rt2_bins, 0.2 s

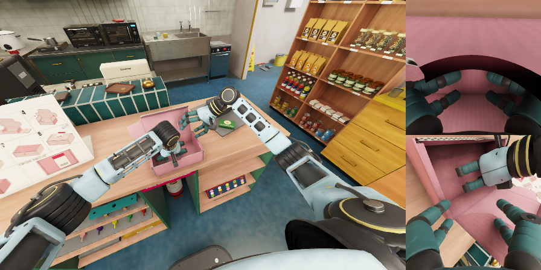R 565 -124 981, 18 70 -69, 4 69 72, 73, tips 18 -44 132, 19 45 131, -19 44 131, -19 -44 131. L 544 -18 865, 34 3 -94, -6 100 1, 33, tips 18 25 110, 19 -24 109, -19 -28 113, -19 27 112. Base. Head -20 45. Camera 127 -29 1387, 67 -24 -71, -34 -94 0

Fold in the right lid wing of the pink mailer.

0 132 130 128 128 128 128 89 128 128 128 128 128 128 128 128 128 128 128 128 128 128 128 128 128 128 166 128 128 128 128 128 128 128 128 128 128 128 128 128 128 128 128 128
